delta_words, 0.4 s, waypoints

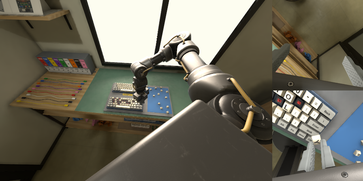R 46 590 371, 11 99 -11, 73 0 68, 13. L -584 263 2, 0 100 0, -84 0 -54, 110. Head -33 50. Camera 1457, 0 77 64, 100 0 0

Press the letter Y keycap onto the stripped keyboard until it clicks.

R left 113 down 8 away 42 ccw 34 close 10 L right 1 tipaway 0
